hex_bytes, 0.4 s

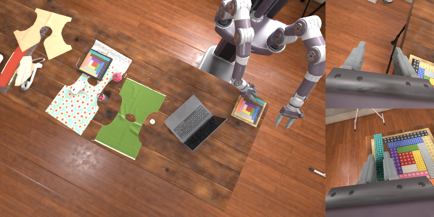R 626 1296 271, 73 56 -39, -46 -1 -89, 20. L 786 1270 80, -19 63 -76, -97 0 24, 62. Base. Camera 2226, -1 99 15, 100 1 0

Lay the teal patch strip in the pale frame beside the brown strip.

80F7938D88518087DBFFF80080080080080080056F800800800
